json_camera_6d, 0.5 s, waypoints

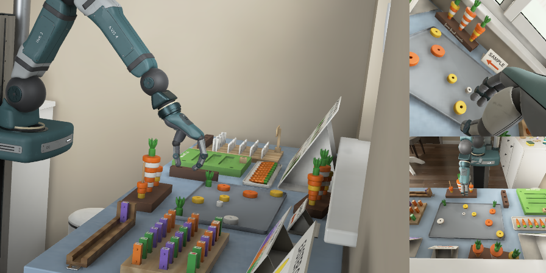R -47 73 1851, -11 98 18, 93 16 -34, 36, tips 15 21 125, 24 72 126, 6 72 126. Base. Camera 515, 10 -98 -18
{"arm": {"position": [-0.047, 0.073, 1.851], "rotation": [0.360, -0.133, 0.923, 0.927, 0.165, -0.338], "gripper": 0.036, "thumb": [0.015, 0.021, 0.125], "index": [0.024, 0.072, 0.126], "middle": [0.006, 0.072, 0.126]}, "base": [0.000, 0.000, 0.000]}

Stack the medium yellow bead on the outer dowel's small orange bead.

{"arm": {"position": [-0.014, 0.119, 1.841], "rotation": [0.366, -0.133, 0.921, 0.925, 0.155, -0.345], "gripper": 0.036, "thumb": [0.015, 0.021, 0.125], "index": [0.024, 0.072, 0.126], "middle": [0.006, 0.073, 0.126]}, "base": [0.000, 0.000, 0.000]}
